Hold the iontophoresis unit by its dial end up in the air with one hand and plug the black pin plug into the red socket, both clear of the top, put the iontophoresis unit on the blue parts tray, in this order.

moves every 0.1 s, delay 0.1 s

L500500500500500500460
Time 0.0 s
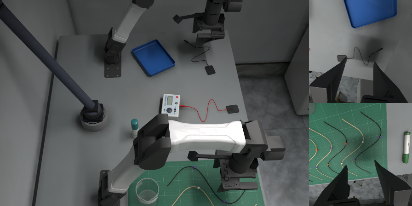C556 R546756348499600501496499600075 L540758496500600499495501600075

R497500506501497499500 L499501502500502500460
R492499516503491497500 L498502505501505501460
R485498529506483494500 L497503509501510502478
R479495544508476490500 L496505514502514504500
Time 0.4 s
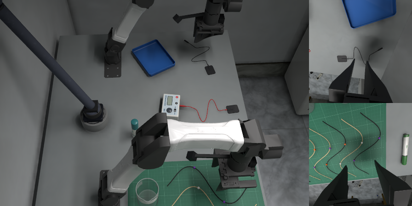C556 R545757351500600503491497600075 L540758497500600499499501600026

R477494553510471488500 L495507518502517505500
R475495556511469487500 L494510520503518505500
R475498555511469488500 L494511520503519505500
R473499554511469488500 L493513520503519506500
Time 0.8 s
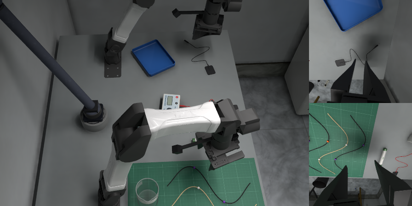C556 R538755369510598515458490590075 L539759502497600502518498598026

R472500556511468488500 L493514520503519506500
R471500557511468488500 L494514520503518506500
R471502557511468488500 L495515519502518506500
R472504557511468488500 L495516519502518505500
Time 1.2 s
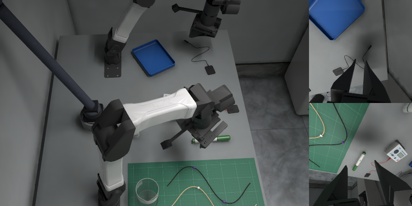C556 R529756388514594532428488568075 L537763508492599506539497592026

R472507557511468488500 L495518519503519505500
R472509557511468488500 L495521520503519505500
R472513554510469489500 L495523519503517505500
R473518549509472491500 L495525518502515505500
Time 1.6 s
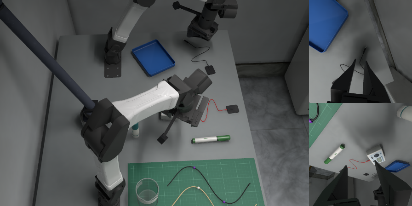C556 R520759407512587547407493536075 L536768513489599511559497581026

R477521538507478493500 L495525515502511504500
R483524526504484496500 L495524512502507504500
R489523515502490499500 L496519508
hold
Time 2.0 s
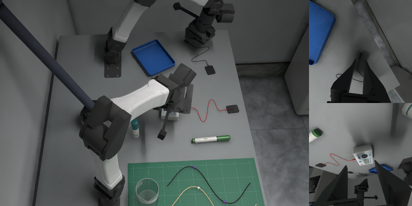C556 R513764419507582556401499513075 L535775518488598514568498573026

L497507503
hold
L497505503501500502490
R496506504501498501500 L498503503501501501500
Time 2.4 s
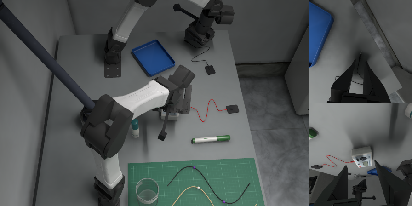C556 R513766420505582557401499511075 L534776518487598514568498573026

R494509508503498501500 L499502503501501499500
R494513511504498502500 L498504503500501498500
R494519512504499502500 L497507501499501498500
R495524511503499501500 L496510501498501499500
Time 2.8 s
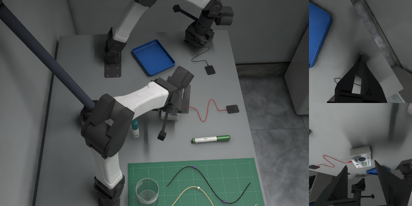C556 R512768422504580560400498510075 L534778518488598514569498573016

R495527509502499501500 L496513500499501500500
R497526507 L497514501499501500500
R499524505500500501500 L498513501
R499520503499500500500 L498511501
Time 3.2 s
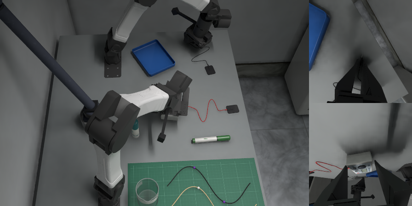C556 R511776425504579561400498509075 L533782518488598514569498572016

R498517502 L497510500
hold
R498509500 L497507500
hold
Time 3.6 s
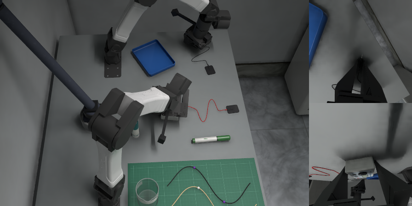C556 R512779426504579561400499509075 L533783518489598514570498572016

hold
R498505499499501501460 L497506500499500502484
R498505499499501501460 L497507500
R498505499499500501460 L496508499
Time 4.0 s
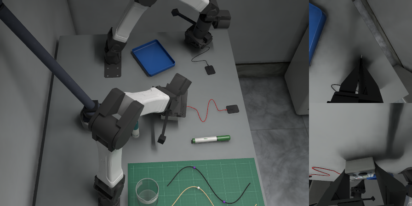C556 R512779426505579561400499509065 L534783518489598514570497572005

R498505499499500501490
R498505499499500501490
R498505499499500501490
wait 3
R500493502499501499500 L497496495498500501500
R503481507500502497500 L499484490496500501500
R507468518499507492500 L504469479493499499500
R513456531499510486500 L514455466490499494500
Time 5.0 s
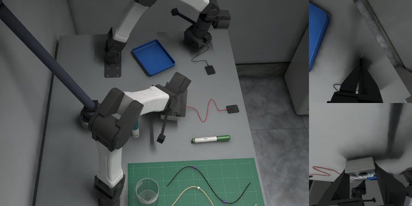C556 R511779426506581559401499511065 L532782517487598512570501572005

R517453543500513481500 L521450454487498491500
R519458548501514480500 L522451445485498490500
R517471547500515480500 L519457441483497491500
R515481544498516481500 L516462438482498491500
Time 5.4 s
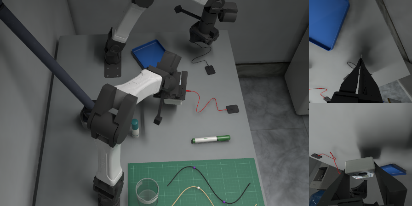C556 R516767437530579553405519525065 L538768502494600497568506573005

R515485542496516481500 L515465436481498491500
R515486541497515482500 L516466433481498491500
R514487539498514483500 L516468432480497491500
R512489536498513484500 L514470433479497491500
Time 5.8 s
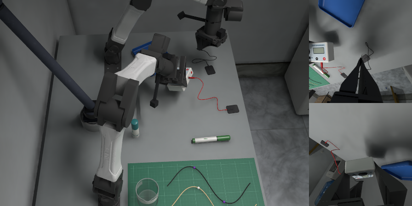C556 R520765449553575540416539538065 L544758480504597476567516572005

R509491530499510487500 L509477439480498491500
R506493523500508490500 L504484448482498491500
R504493514501505493500 L496492466487499493500
L488499484
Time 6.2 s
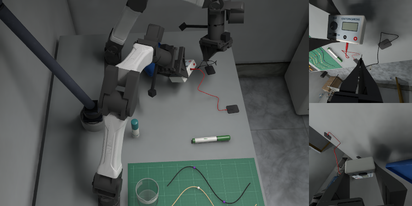C556 R522764457565569531426550545065 L547752461513589456567525570005

L489502495496500499500
hold
hold
hold
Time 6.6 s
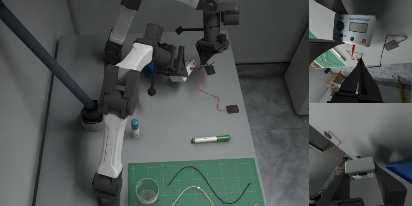C556 R522764458566568531426551545065 L545753460514587452567527569005

L496499501
L493500504498499498500
L492501504
L493501505499498498500
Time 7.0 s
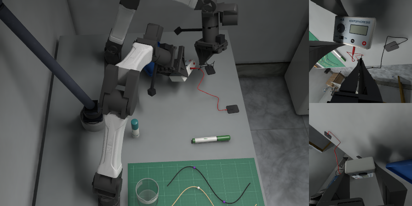C556 R522764458566568531426551545065 L543754460515586452567527569005

L496500505499498498500
L497500504
L498499503
hold
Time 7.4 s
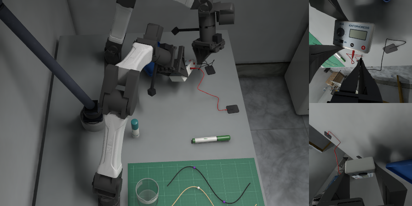C556 R522764458566568531426551545065 L542755462516586452567526570005

hold
L500498501
hold
L499498502
L499499504499500498500
L499500504
L499499503
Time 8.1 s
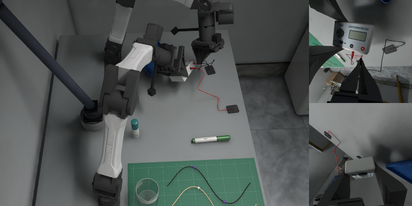C556 R522764458566568531426551545065 L541755462517586452566526570005

L499498502500501499500
hold
hold
L499498501
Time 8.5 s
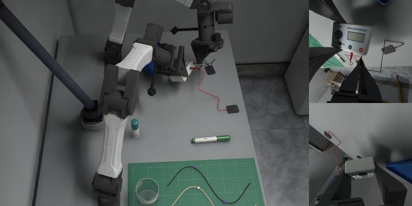C556 R522764458566568531426551545065 L541755463517586452567526570005

L498498501
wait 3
L497498501
R504492504502502497500 L496499502500500500500
R507489503502503496500 L493501504500500502500
R512485500503505494500 L488503505501499504500
R517480498504507492500 L481507508503499507500
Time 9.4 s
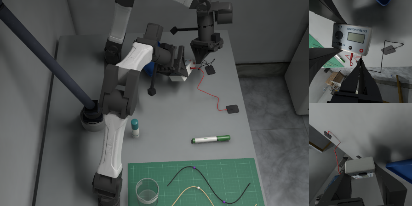C556 R523764458566569530427551545065 L541756463516586452567526570005

R522475496504510489500 L473510512504498511500
R529469492505513486500 L465514515506498515500
R537461487506516483500 L457516518507498519500
R545454482506519480500 L449518520509498523500
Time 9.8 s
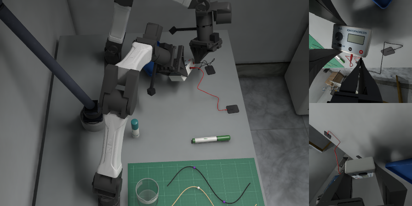C556 R523764458567568530427551546065 L539756464516587453566526571005

R551448478507522478500 L442519523510498526500
R552447478507522477500 L442519523510498526500
L444518521510498526500
L445518521
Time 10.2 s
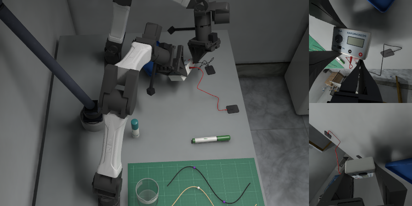C556 R523763457568568529428552546065 L538757465515587453565527571005

R552447479
R551449480 L447517520
R543456485507518482500 L456515517509499521500
R534465490506513485500 L466512513507499516500
R525475496505509489500 L476509509505499512500
R515484501504505493500 L487505505503499507500
R505493505503502497500 L497501502501500502500
R496500508502499500500 L505497499499500498500
R495502508502498501500 L505496499499500497500
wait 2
R502499504502500499500 L501499500500500500515
R505496503502502498500 L497501502501500501500
R505495503 L497501503501499502500
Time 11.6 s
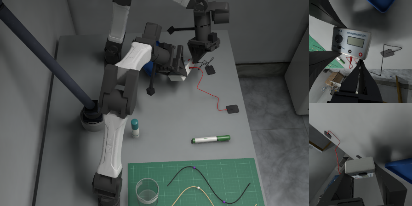C556 R522764458566568530427551545065 L538757464516586452566526570016

hold
hold
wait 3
L504489504
R503494505 L508478510501499500500
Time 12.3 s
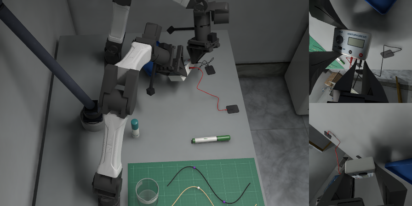C556 R522764458566568530427551545065 L538757465515587453566527571020

R499494509505503500500 L514471526504494499500
R494493514507505503500 L514473543507489498500
R486492522511508507500 L508482558511484497500
R478492530513509510500 L500491566514481497500
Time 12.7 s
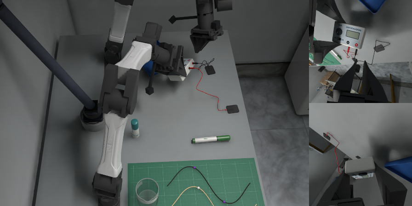C556 R520765459565570530427548549065 L541748474520589458560522577020

R472492535515509512500 L493495570515479496500
R469493536515510513500 L487496571515478496500
R469493535515510514500 L483497571515478496500
R469494535514510514500 L482500571515478496500
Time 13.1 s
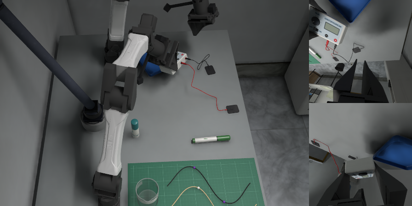C556 R511764469558575533427529562065 L539747497531593480541506591020

R469496535514510514500 L479503570514478496500
R469499535514510514500 L478504568514478496500
R470501533513509513500 L477503563513480496500
R472504530511507512500 L478501555512483496500
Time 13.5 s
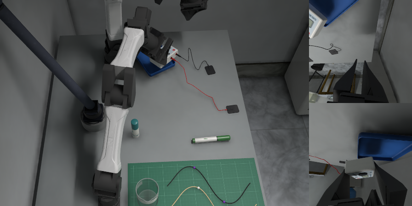C556 R500765480548579538432506573065 L533748521537593504517489598020

R478505524508505509500 L480500543509488497500
R484506518506504506500 L484499532507491498500
R491502512504502503500 L490499520
hold
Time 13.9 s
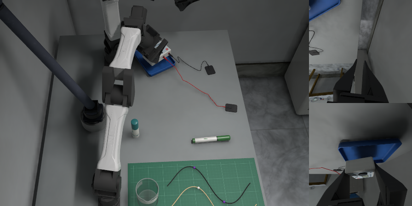C556 R493769486542581541436494577065 L527748535538591518502479598020

hold
hold
R499497508503501500500
R499501509502501500500
R499507509
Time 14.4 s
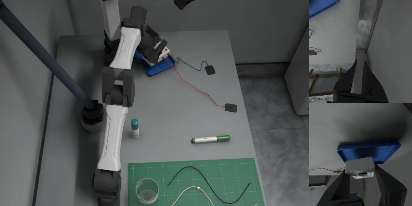C556 R493769486541582540436494577065 L527748536538591519502479598020

R499511507
R498511507503501499500
R497511505
R497503505
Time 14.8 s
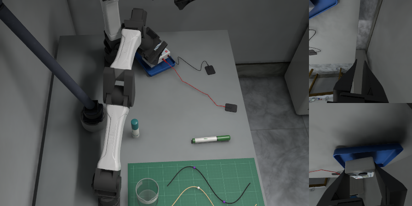C556 R493774488541582540437494577065 L527748536538591519502479598020

R499492508506500499500
hold
R498491505
hold
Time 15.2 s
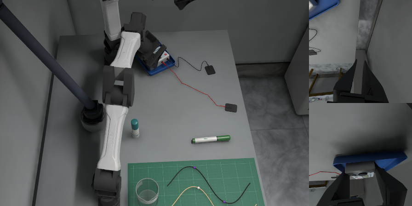C556 R493777488542582540437494577065 L527748536538591519502479598020

hold
R499494503502500500510
R500497501501500500500
R500497501500500500500
R498495501
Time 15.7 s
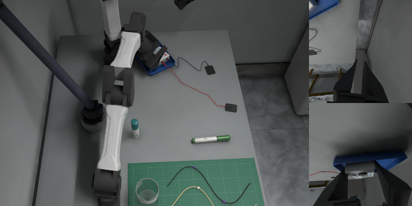C556 R493778488542582540437494578075 L527748536538591519502479598020

R498486501501500500500
R499479500502500500500
R499471493500500500500
R499464486
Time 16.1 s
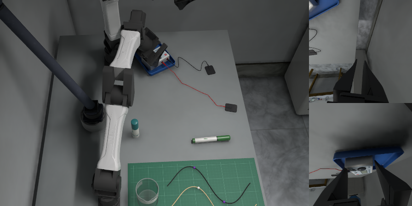C556 R492774488542581541437493577075 L527748536538591519501479598020

R499456480
R501451478
R502454474
R503463474
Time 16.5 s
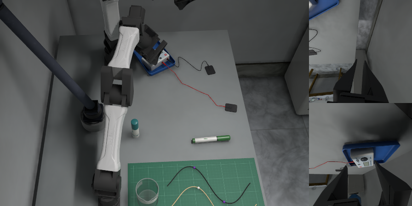C556 R493765483542582539437495578075 L527748536538591519501479598020

R504475477
R504484482
R503491488
hold
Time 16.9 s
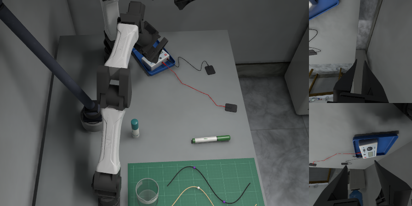C556 R493755475542582540437494578075 L527748536538591519501479598020

hold
hold
hold
hold
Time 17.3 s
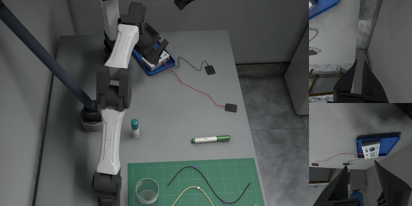C556 R494755473542582539437495578075 L527748536538591519501479598020

hold
hold
hold
hold
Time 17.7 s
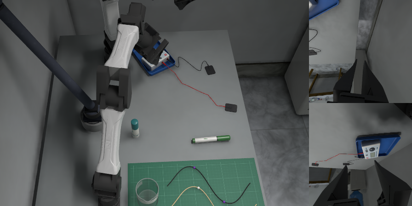C556 R494756473542582539437495578075 L527748536538591519501479598020

hold
hold
hold
hold
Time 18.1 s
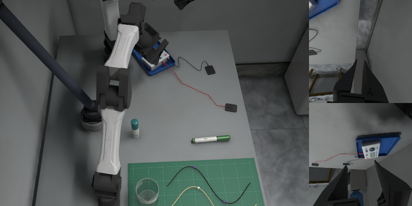C556 R494756473542582539437495578075 L527748536538591519501479598020

done
